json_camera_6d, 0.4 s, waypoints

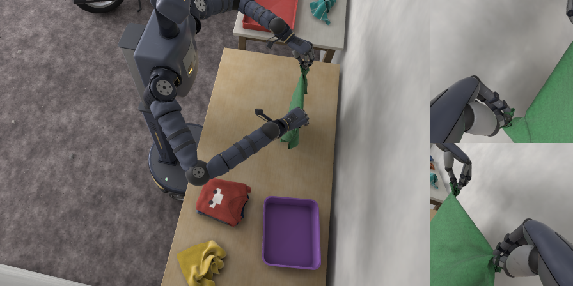R 352 -102 1434, 42 13 90, 68 -70 -22, 0, tips 15 43 124, 21 54 126, 3 49 126, -13 47 122, -27 49 110. L 417 -356 1560, 40 66 63, -67 -26 70, 0, tips 16 -39 125, 22 -53 127, 4 -53 126, -13 -47 122, -28 -49 109. Base. Camera 2382, -2 -45 -89
{"right": {"position": [0.352, -0.102, 1.434], "rotation": [-0.598, -0.707, 0.377, 0.684, -0.696, -0.220], "gripper": 0.000, "thumb": [0.015, 0.043, 0.124], "index": [0.021, 0.054, 0.126], "middle": [0.003, 0.049, 0.126], "ring": [-0.013, 0.047, 0.122], "little": [-0.027, 0.049, 0.110]}, "left": {"position": [0.417, -0.356, 1.560], "rotation": [-0.628, 0.704, -0.333, -0.665, -0.262, 0.699], "gripper": 0.000, "thumb": [0.016, -0.039, 0.125], "index": [0.022, -0.053, 0.127], "middle": [0.004, -0.053, 0.126], "ring": [-0.013, -0.047, 0.122], "little": [-0.028, -0.049, 0.109]}, "base": [0.000, 0.000, 0.000]}

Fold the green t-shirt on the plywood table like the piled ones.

{"right": {"position": [0.304, -0.094, 1.473], "rotation": [-0.601, -0.705, 0.376, 0.701, -0.691, -0.176], "gripper": 0.000, "thumb": [0.020, 0.077, 0.105], "index": [0.019, 0.032, 0.116], "middle": [0.005, 0.038, 0.119], "ring": [-0.013, 0.047, 0.122], "little": [-0.027, 0.049, 0.110]}, "left": {"position": [0.368, -0.348, 1.600], "rotation": [-0.645, 0.688, -0.331, -0.672, -0.305, 0.675], "gripper": 0.000, "thumb": [0.020, -0.076, 0.105], "index": [0.019, -0.030, 0.116], "middle": [0.005, -0.043, 0.120], "ring": [-0.013, -0.048, 0.122], "little": [-0.028, -0.049, 0.109]}, "base": [0.000, 0.000, 0.000]}
